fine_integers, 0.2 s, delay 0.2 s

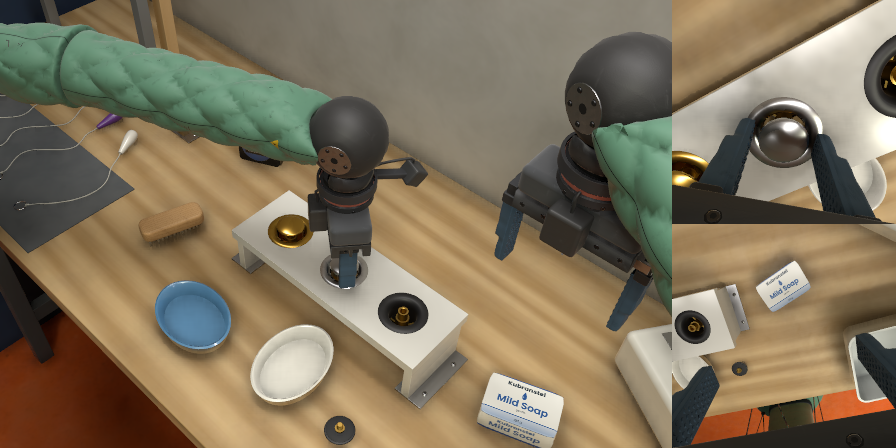R 723 -150 286, 0 0 -100, 0 -100 0, 110. L 720 115 97, 1 0 -100, -65 -76 -1, 47. Camera 268 -284 802, 51 47 -72, 69 -73 1
72262,-15037,28552,31399,18,-27,11000,71989,11493,9655,-29397,10939,-89,4688

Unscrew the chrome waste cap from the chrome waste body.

72269,-15037,28549,31400,18,-11,11000,71968,11554,9635,-29422,10916,-24,3088
